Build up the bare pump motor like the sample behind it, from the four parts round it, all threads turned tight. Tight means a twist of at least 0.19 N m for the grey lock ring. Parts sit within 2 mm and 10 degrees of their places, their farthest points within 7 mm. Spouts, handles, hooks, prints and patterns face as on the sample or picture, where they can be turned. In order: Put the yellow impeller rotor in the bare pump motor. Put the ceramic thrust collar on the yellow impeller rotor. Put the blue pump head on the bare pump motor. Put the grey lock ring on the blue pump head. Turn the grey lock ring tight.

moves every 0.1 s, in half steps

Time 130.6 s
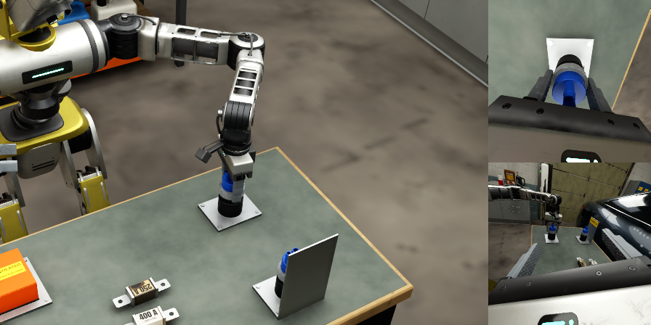C541 R409758542597507523524458412110e329815558 L515818591500600500475500597058e520770663

L503502502500606500500
L504502501500606500500
L504502501500608500500
L504502501500608500500
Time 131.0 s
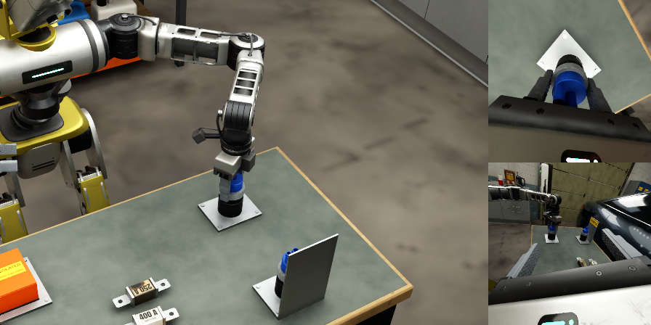C541 R409758543597507523524458412110e329815558 L515818591500600500553500585058e520771663

L503500500501608498500
L503500500500602500500
L503500500500584500500
L503500500500560500500
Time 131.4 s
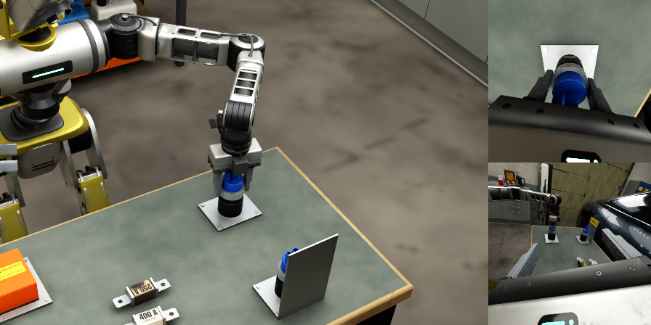C541 R409758543597507523524458412110e329815558 L515818591500600500596500527058e520771663

L503500500500532500500e501490498
hold
hold
hold
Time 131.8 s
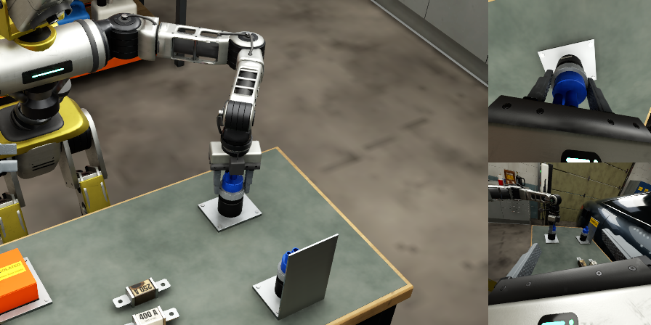C541 R409758543597507523524458412110e329815558 L515818591500600500599500513058e520770663

L503500500500498500511
L503500500500492500500
L501500498500468500500
L500500500500442500500
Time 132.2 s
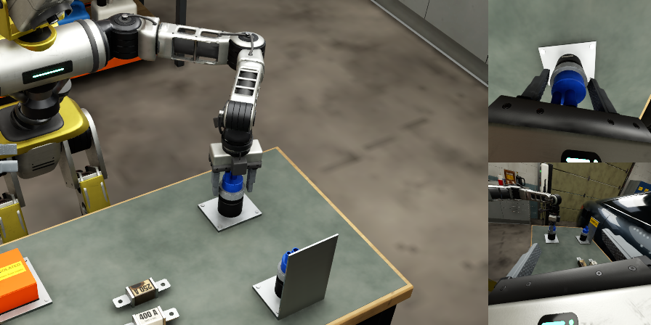C541 R409758542597507523524458412110e329815558 L516818591500600500596500529069e520770663

L500500500500418500500
L500500500500400500500
L500502500500394500500
L500502500500394500500
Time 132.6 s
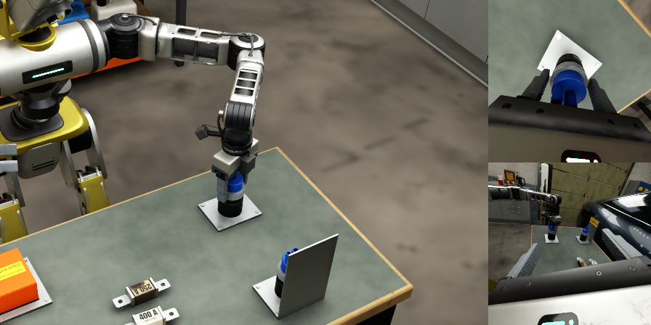C541 R409758542597507523524458412110e329815558 L516818591500600500559500581069e520770663

L500500500500394500500
L500498500500394500500
L500500500500394500500
L500500500500394500500e501492498
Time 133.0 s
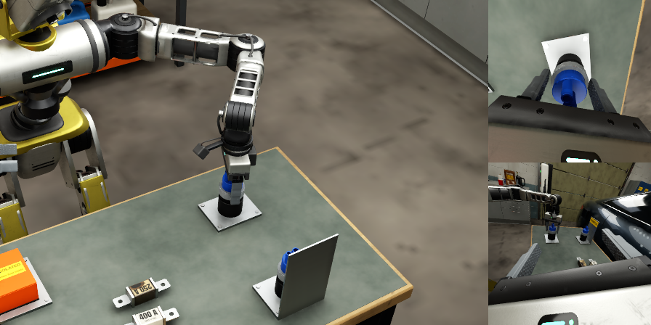C541 R409758543597507523524458412110e329815558 L516818591500600500474500596069e520771663

L500500500500394500500
L500498500500394500500
L499500502500394500500
L498502499500394500500
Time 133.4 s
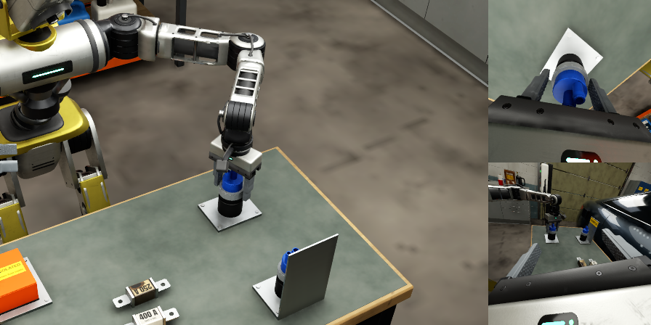C541 R409758543597507523524458412110e329815558 L516818591500600500412500548069e520770663

L500502500500392500500
L500500500500396500500
L500498500500416500500
L500500500500440500500
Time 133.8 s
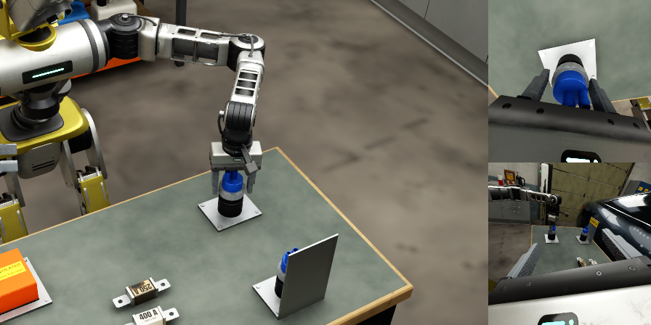C541 R409758543597507523524458412110e329815558 L516818591500600500402500481069e520771662

L500500500500464500500
L500500500500482500482
hold
L502500501500504500500
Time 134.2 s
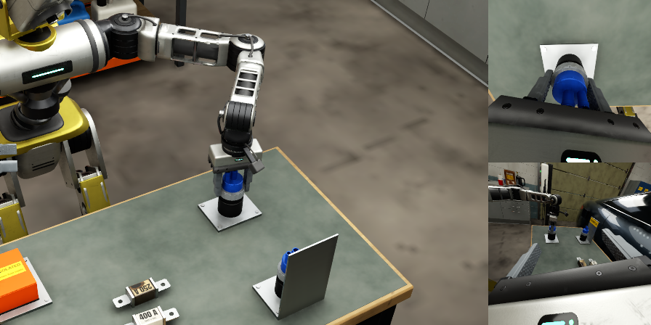C541 R409758542597507523524458412110e329815558 L515818591499600500405499469058e520771662

L502500501500528500500
L502500501500552500500
L502500501500576500490e501492498
L502500501500594500500
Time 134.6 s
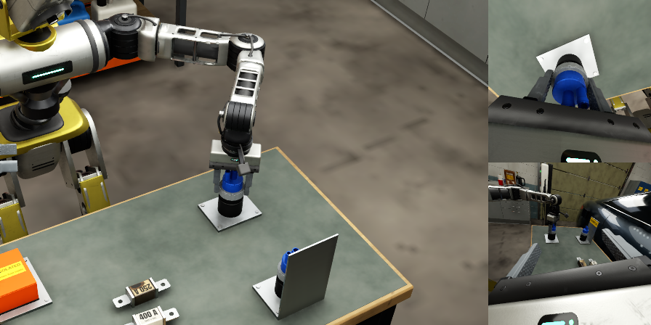C541 R409758542597507523524458412110e329815558 L515818591499600500400499504058e520770662

L502500501500600500500
L502500501500600500500
L502500501500602500500
L502500501500602500500
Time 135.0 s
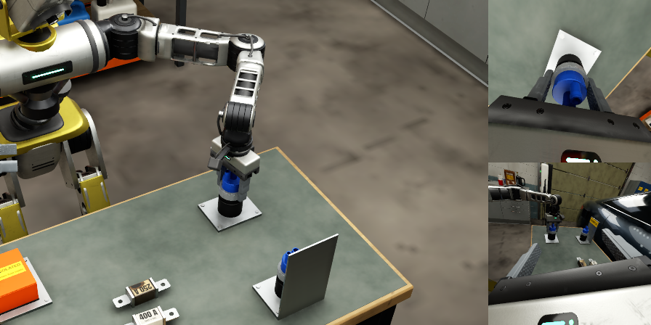C541 R409758542597507523524458412110e329815558 L515818591500600501437499578058e520771662

L502500501500600500500
L502500501500600500500
L502500501500602500500
L502500501500598500500e500496503
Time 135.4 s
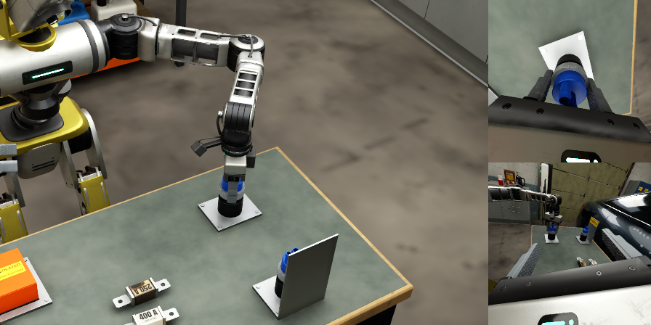C541 R409758542597507523524458412110e329815558 L515818591501600501508499600058e520771662

L502500501499580502500
L502500501499556502500
L502500501500530500500
hold
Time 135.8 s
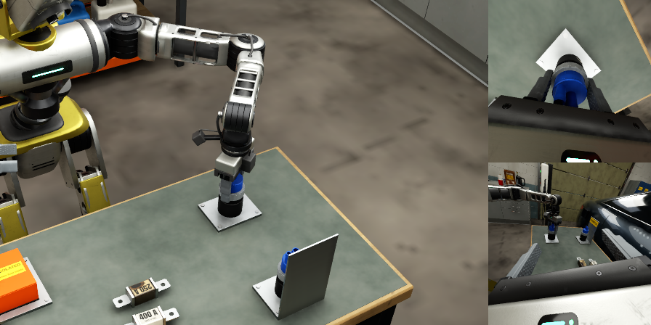C541 R409758542597507523524458412110e329815558 L515818591501600501542499591058e520771662

hold
L502500501500512500500
L502500501500522500500
L502500501500526500500
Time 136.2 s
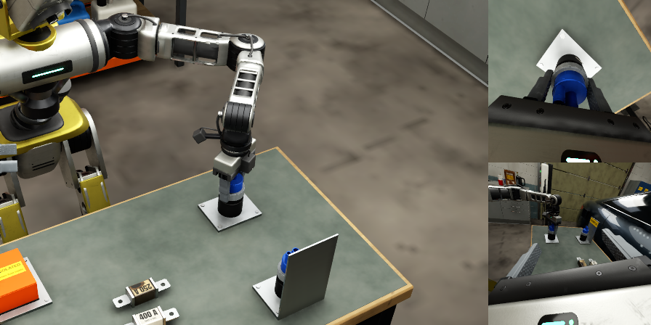C541 R409758542597507523524458412110e329815558 L515818591501600501551499586058e520771662

L502500501499526502500
L502500501499526502500
L502500501500528500500
L502500501499528502500
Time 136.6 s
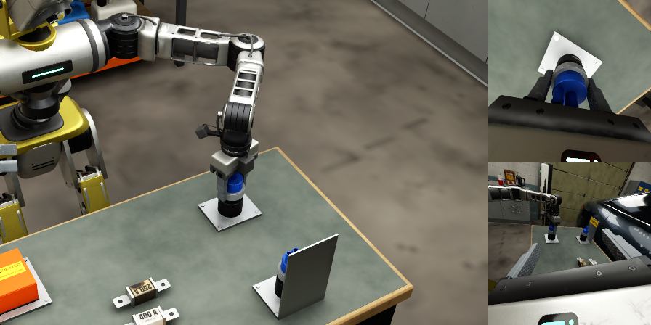C541 R409758542597507523524458412110e329815558 L515818591501600500567499574058e520771662

L502500501499528502500
L502500501499528502500
L502500501499528502500
L502500501499522502500
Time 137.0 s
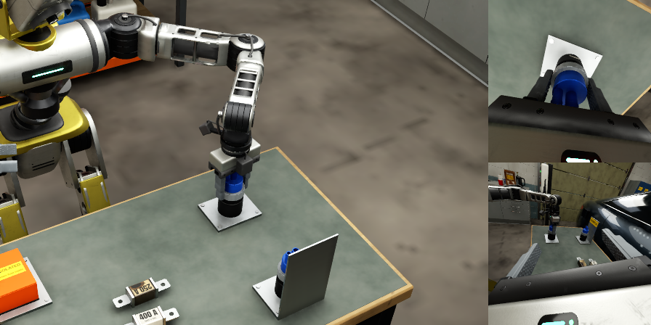C541 R409758542597507523524458412110e329815558 L516818591501600500578500562058e520771662

L500500500500498500500
hold
hold
hold
hold
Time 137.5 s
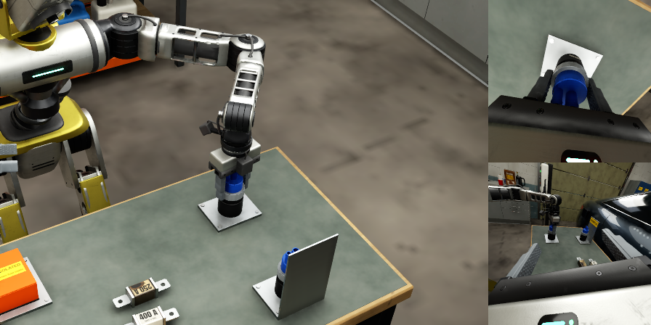C541 R409758542597507523524458412110e329815558 L516818591501600500578500563058e520771662

L500498503500498500517
hold
L500496500
L498494499
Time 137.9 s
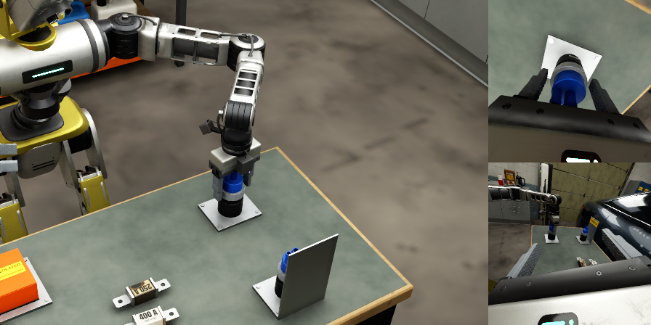C541 R409758543597507523524458412110e329815558 L516818591500600500577500563075e520771663

L498484499
L500472500
L501448498
L500424500500500500535
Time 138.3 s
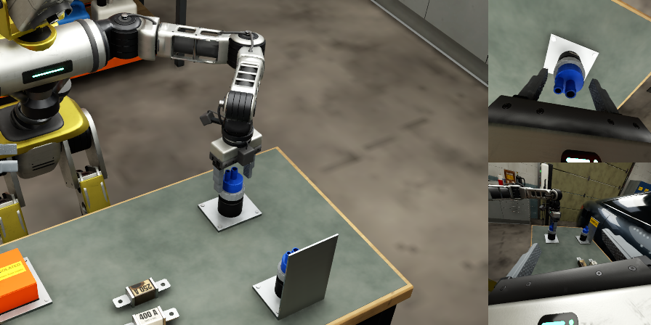C541 R409758542597507523524458412110e329815558 L516809591500600500577500564075e520769662

L494408505
L486406515e496446502
L474420531e496438522
L464442545e498458533
